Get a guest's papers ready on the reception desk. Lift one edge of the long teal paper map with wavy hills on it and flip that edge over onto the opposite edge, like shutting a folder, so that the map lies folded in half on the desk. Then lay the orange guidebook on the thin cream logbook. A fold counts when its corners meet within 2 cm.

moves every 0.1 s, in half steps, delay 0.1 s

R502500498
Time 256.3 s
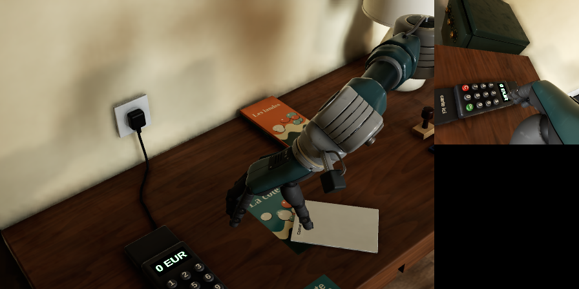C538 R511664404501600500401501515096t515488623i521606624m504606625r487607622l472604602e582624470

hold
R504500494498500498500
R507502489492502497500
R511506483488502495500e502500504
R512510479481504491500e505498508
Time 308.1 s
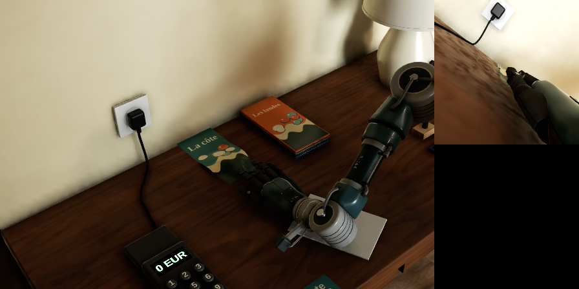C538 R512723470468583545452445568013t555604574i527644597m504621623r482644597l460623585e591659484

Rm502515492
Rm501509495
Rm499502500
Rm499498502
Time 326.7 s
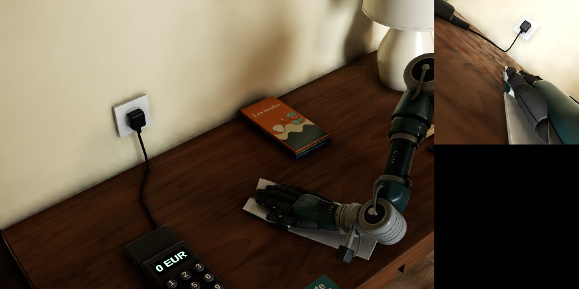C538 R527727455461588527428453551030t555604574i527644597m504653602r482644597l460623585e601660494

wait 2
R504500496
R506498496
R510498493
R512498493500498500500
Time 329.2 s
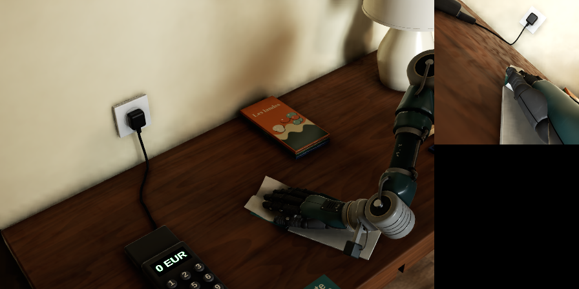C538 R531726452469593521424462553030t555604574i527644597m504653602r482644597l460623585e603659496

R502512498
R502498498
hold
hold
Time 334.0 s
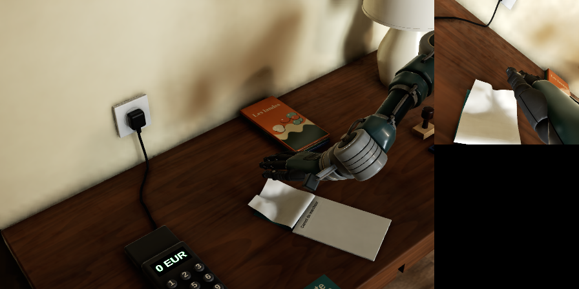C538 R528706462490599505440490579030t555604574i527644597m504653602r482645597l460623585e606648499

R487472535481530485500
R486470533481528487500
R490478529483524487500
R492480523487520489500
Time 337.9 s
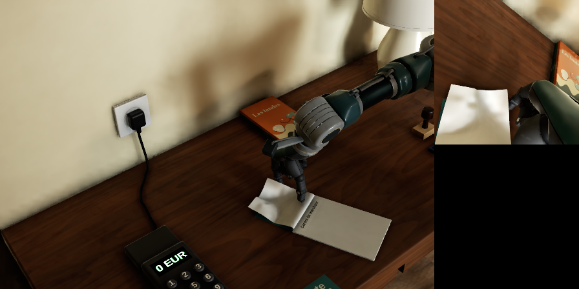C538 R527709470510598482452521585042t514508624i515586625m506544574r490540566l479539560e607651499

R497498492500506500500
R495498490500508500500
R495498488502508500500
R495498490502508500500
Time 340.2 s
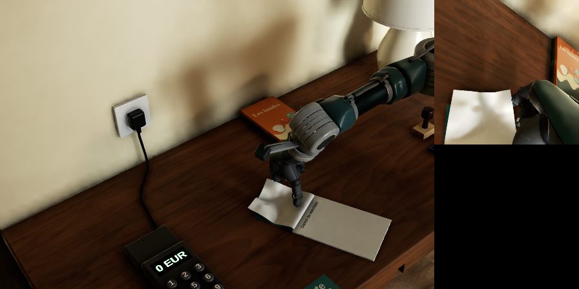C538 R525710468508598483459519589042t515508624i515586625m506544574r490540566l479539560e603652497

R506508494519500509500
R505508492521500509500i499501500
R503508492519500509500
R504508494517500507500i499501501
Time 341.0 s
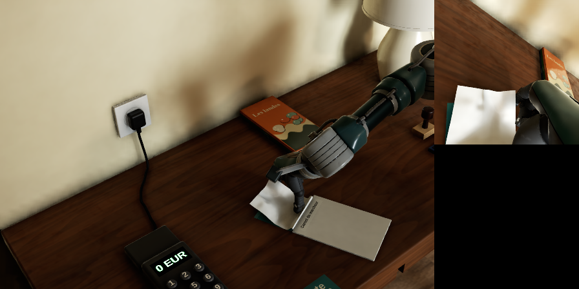C538 R525712467499600501458499591042t515508624i514587626m506544574r490540566l479539560e602653495

Rt501513500i501490500m500500497r500501498l500500498
Rt502520499i502483499r500500497l501500497
Rt501522498i501483498m500500497
Rt501517498i501487498m500500497r500500497l501501497
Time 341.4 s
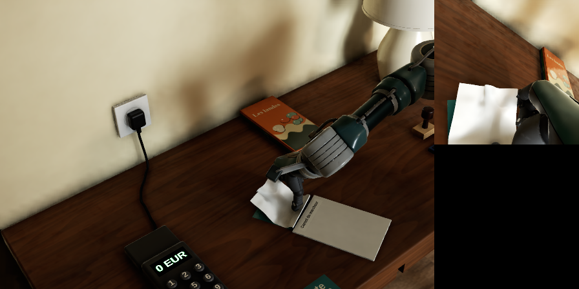C538 R525712467500600501458499591024t516520624i516574626m506544572r490540564l479539558e602653495

Rt500509499i500494499m500500497r500500497
Rt500503500i500498500m500500497l501500498
Rt500501500m500500497r500500497l500500498
Ri499500500m500500497l500500498
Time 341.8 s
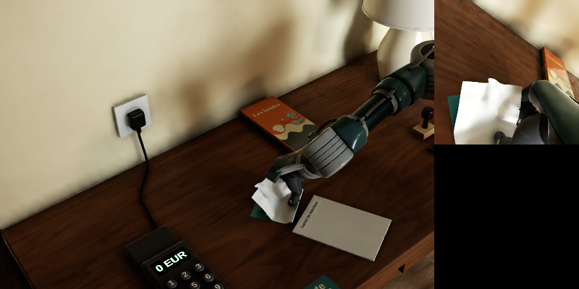C538 R525712467500600501458499591010t516530623i516567624m506544568r490540561l479540555e602653495

Rt499500501m500500499r500501499l500501499
Rt499499501i499502501m500500501l500501501
Rt499498501m500500503r500501502l500500502
R502504500496500498500m500500503r500500503l500499502
R502504500492500495500t500499501m500500503l500499502
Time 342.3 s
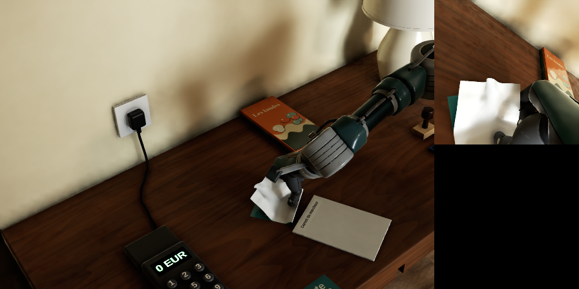C538 R525712467499600501458499591010t516531623i515568625m506544567r490541560l479541554e602653495

R502504500492500495500m500500503r500500503l500499502
Rm500500503
Rl501500502
hold
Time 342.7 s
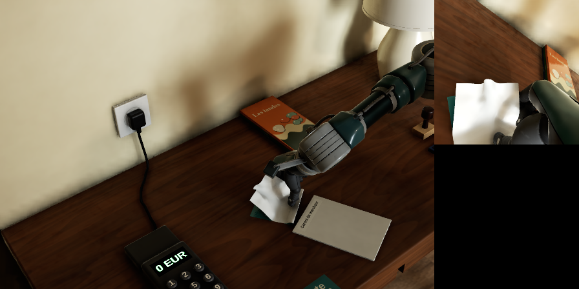C538 R525711468501600497458503591011t515530624i515568625m506543572r490541564l479539558e602653496

Rm500500501r500499501
R500506500
R494506502
R486504507i500501500
R475504514
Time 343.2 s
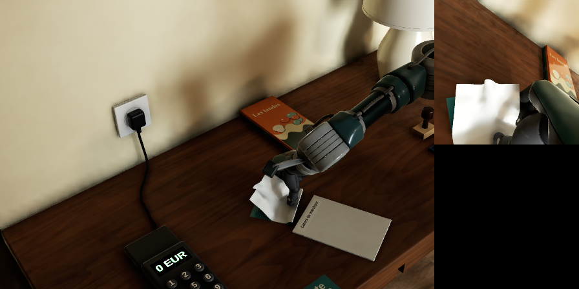C538 R524711468502600497458504591010t515529624i515566625m506543572r491540565l479539558e601653495

R467504518i500502501m500500501
R467502518500502500500
R475502514504500504500t500501500
R486502505512500505500i499502501e489494491
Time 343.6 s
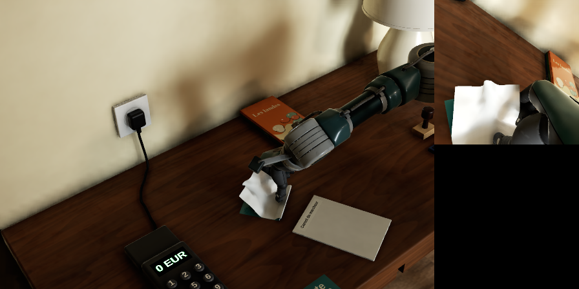C538 R517711472501600498458503591010t515529625i516565625m506543573r491540565l479539558e599653493

R496500498515500507500
Rt500502500
Ri500499500
Rt501502500
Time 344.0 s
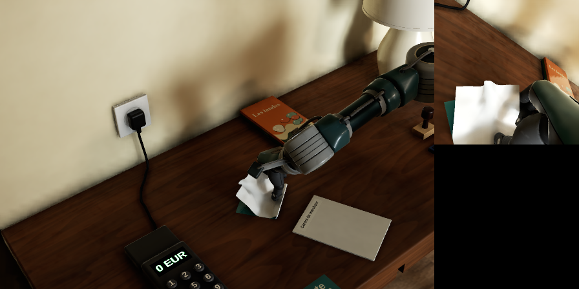C538 R516711472498600504458496591010t514530625i515567626m506543573r491540565l479539558e598652492

hold
Rt499493500i503505500
Rt497477499i504511501
Rt497476499i504516502
Rt498475499i503516501
Rt499484499i502516500
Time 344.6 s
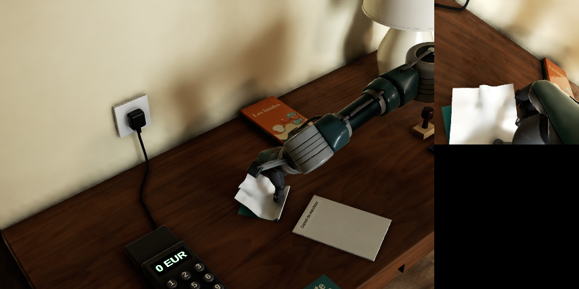C538 R516711472498600504459496591034t512513624i519580627m506543573r491540565l479539558e598652492

R504502498t500488498i502516498
Rt499494499i501516497
Rt500504501i501516496
Rt501511502i501512497
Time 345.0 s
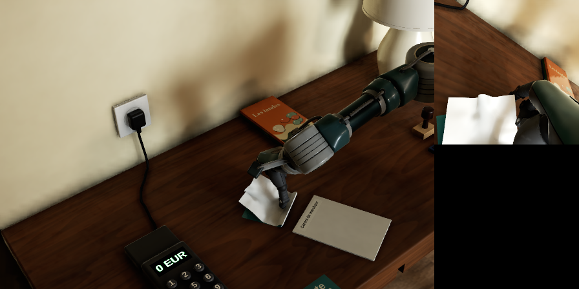C538 R516711472498600504458496591055t512500622i521597626m506543573r491540565l479539558e598652492

Rt501512502i500508498
R502502500502500500500t502519500i500506498
Rt503521499i500506497
Rt504521498i500504498
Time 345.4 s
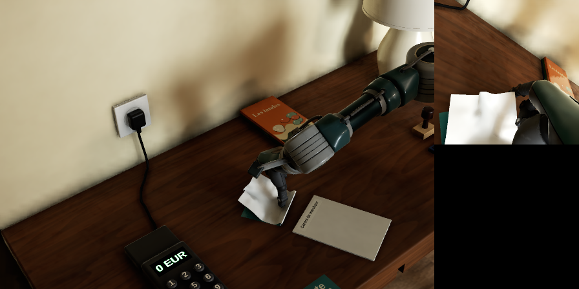C538 R517711472498600504458496591053t512509624i522610622m506543573r491540565l479539558e598652492

Rt505516498
Rt504503500
R502500498t503487502
Rt500470501
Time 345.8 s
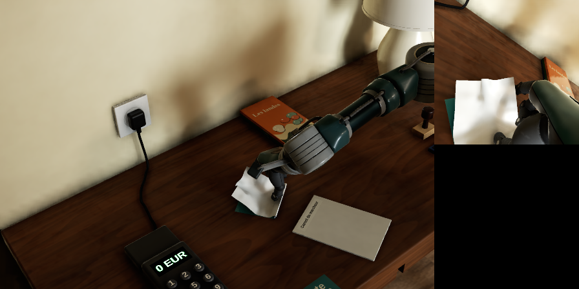C538 R516712472498600504458496591035t517529623i522614620m506543573r491540565l479539558e598652492

R502498496t498466500
R502488496t495480500
R502472496500498500500t496501500
R500458496500488500500t497513500
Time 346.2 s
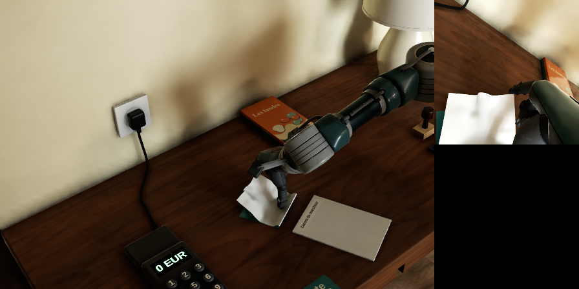C538 R517711472498600504458496591064t515499624i522614620m506543573r491540565l479539558e598652492

R498456494500476500500t499512500
R495468492500466498500t500507500
R495480490498462498500
R495490490498462498500
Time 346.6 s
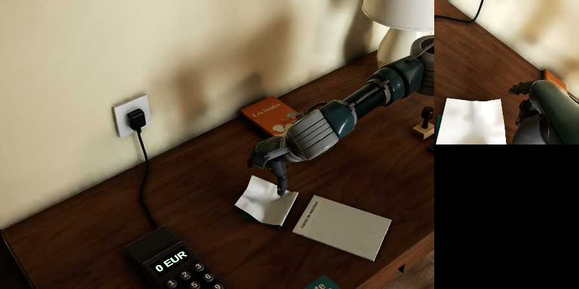C538 R516703472498600504446496584052t512512624i522614620m506543573r491540565l479539558e601649494

R495492490498464500500t500501500
R495494490500464500500e519492515
R497496490498464498500e519492515
R497494492498466498500e519500515
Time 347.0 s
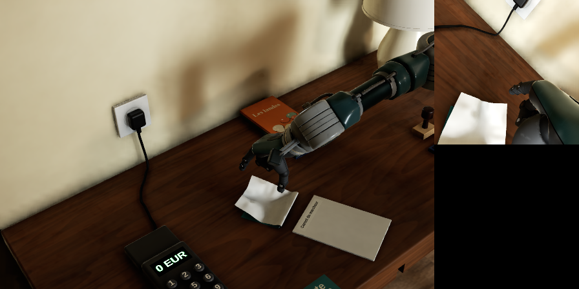C538 R514702470499600502426498567050t513513624i522614620m506543573r491540565l479539558e605648498

R497494492498468498500e513506511
R497498492500472498500e513502509
R496496494500476500500e511498507
R498498494500484500500
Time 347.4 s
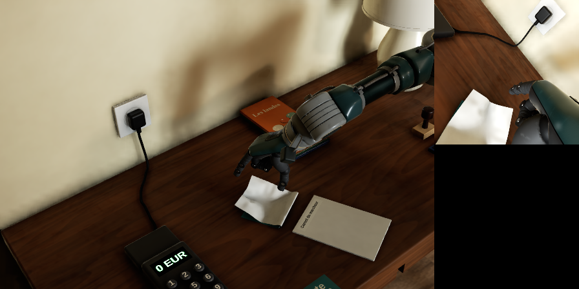C538 R513701469500600501412500547050t513514624i522614620m506543573r491540565l479539558e608648500

hold
hold
hold
hold
R504506494
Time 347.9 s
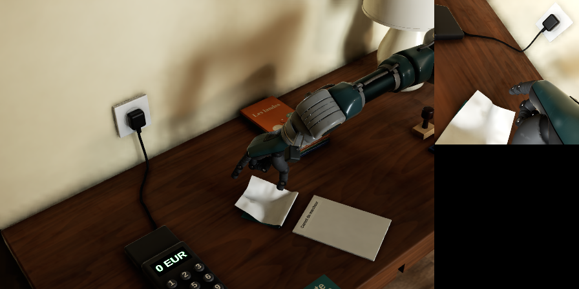C538 R513701468500600501410500543050t513514624i522614620m506543573r491540565l479539558e608648500

R503514490500498502500
R505522486500496502500
R505526484500496502500
R503526484500496502500
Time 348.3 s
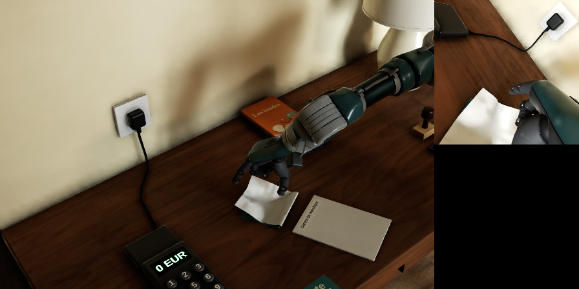C538 R513704467499600501409499541050t513514624i522614620m506543573r491540565l479539558e608649500

R503524484500496502500
R503518486502496502500
R503514488
R501508492500498502500
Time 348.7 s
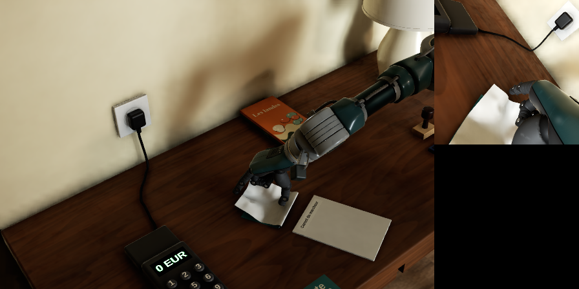C538 R514709464498600501408498539050t513514624i522614620m506543573r491540565l479539558e607651500

hold
hold
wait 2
R502500498
R502504500
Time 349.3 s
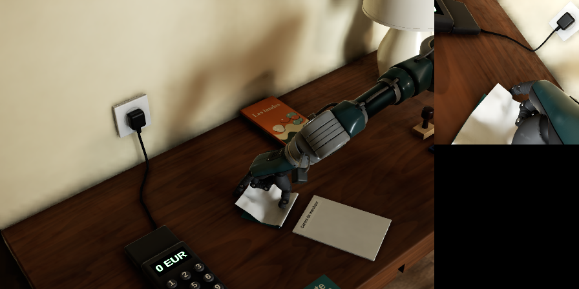C538 R513710463497600501408497538050t513514624i522614620m506543573r491540565l479539558e607652500

R502510500
R502512498
R502512498
R502498498t501500500
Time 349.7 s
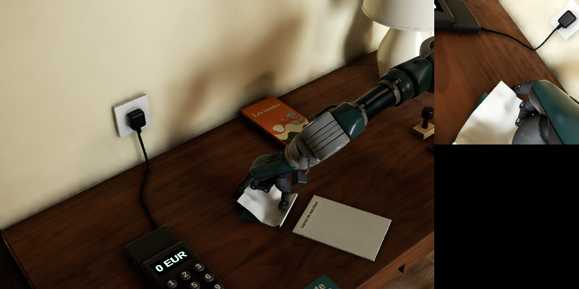C538 R513711464497600501408497538050t512514624i522614620m506543573r491540565l479539558e607653500

Rt503500500
Rt503500500
Rt501500500
Rt499500500
hold
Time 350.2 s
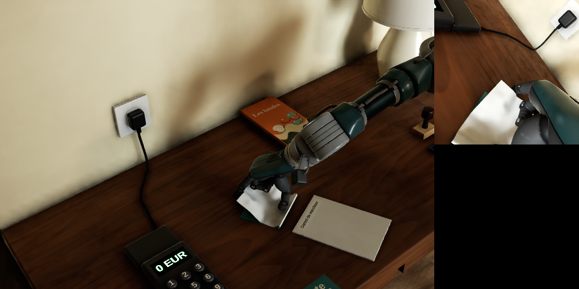C538 R513711464498600501408498538050t513514624i522614620m506543573r491540565l479539558e607653500

hold
R502500498
R502502498
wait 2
Rt501500500i499493503
Rt503500501i500486505
Ri500484505
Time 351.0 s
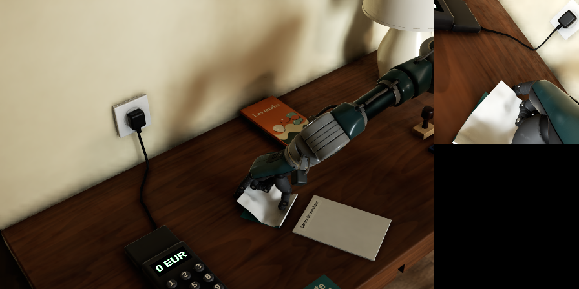C538 R513711464498600501408498538047t513513624i521608623m506543573r491540565l479539558e607653500

Rt504499501i500484504
Rt505499500i500487502
Rt506500499i500489501
Rt503500499i500492500
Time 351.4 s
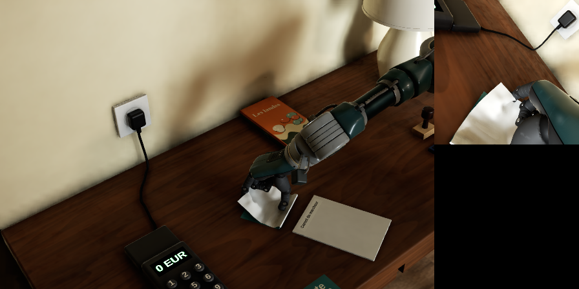C538 R513711464498600501408498538040t516512625i521592627m506543573r491540565l479539558e607653500

Rt497501500i500492500
Rt495501500i500493499
Rt495501500i500494499
Ri500495499
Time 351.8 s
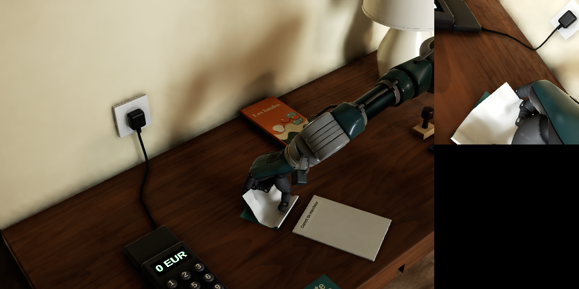C538 R513711464498600501408498538035t515513624i521582626m506543573r491540565l479539558e607653500

hold
hold
Ri500496500
hold
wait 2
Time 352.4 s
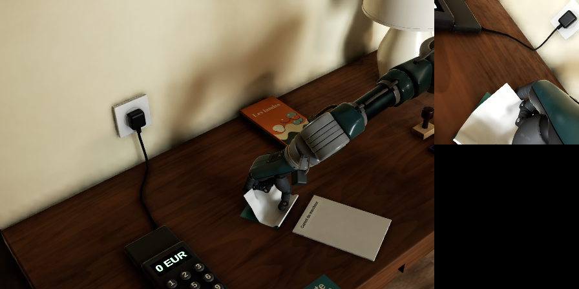C538 R513711464498600500408498538031t514513624i521576625m506543573r491540565l479539558e607653500

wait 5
R502502498500500496500t499500501
R502504498498500494500
hold
R502504500500500498500t500499500
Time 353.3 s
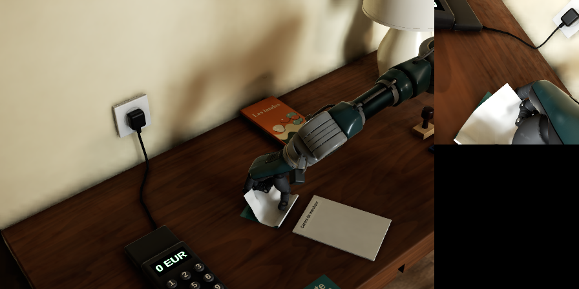C538 R513711463500600499408501538030t513514625i521576625m506543573r491540565l479539558e607653499

hold
Rt501498499
Rt500499499
Rt498490499i499499500
hold
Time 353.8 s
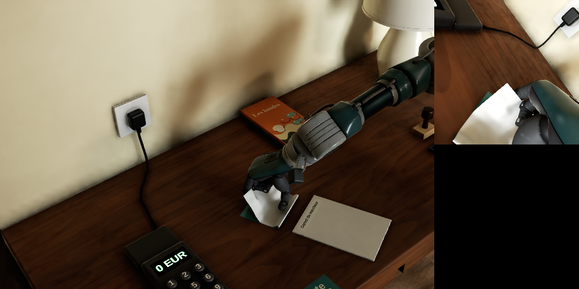C538 R513712463500600499408501538031t513513624i521575625m506543573r491540565l479539558e607653499

Rt498492500
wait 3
Ri501500500
hold
Ri501501501
hold
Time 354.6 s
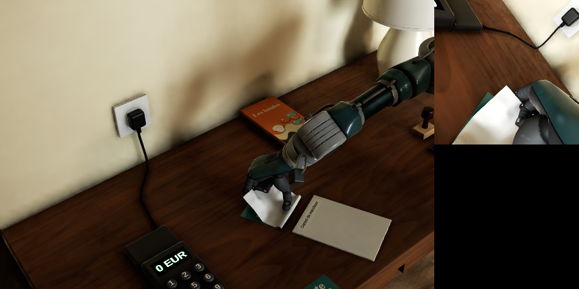C538 R513712464500600499408500538040t511504624i521575626m506543573r491540565l479539558e607653499

Ri500502501
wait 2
R504504498502500500500i499502499
R504504498502500502500
Ri499503498
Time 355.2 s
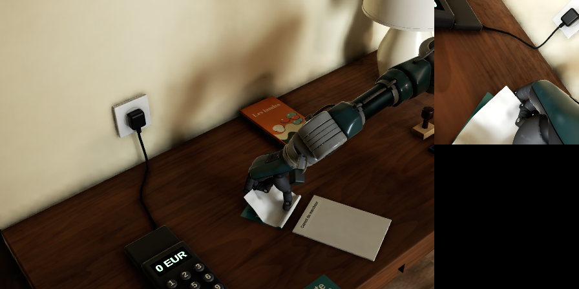C538 R513712463500600500408500538040t511504624i521575625m506543573r491540565l479539558e607653499

Ri500501499
Ri500499500
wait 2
Rt507496501
Rt507490501
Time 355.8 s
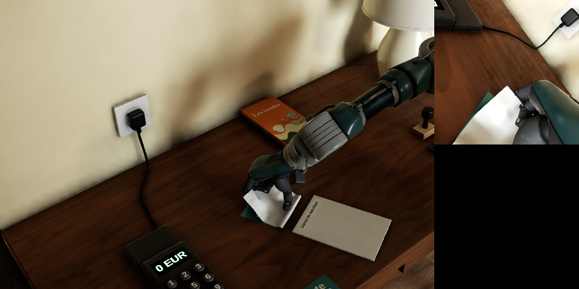C538 R513712463500600500408500538041t512504624i520576625m506543573r491540565l479539558e607653499

Rt507490501i501499501
Rt504490500
Rt501495499
hold
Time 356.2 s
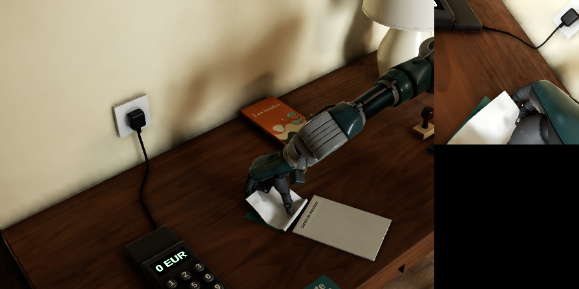C538 R513712463500600500408500538052t518492625i521575626m506543573r491540565l479539558e607653499

hold
Ri500500499
hold
Ri499500499
hold
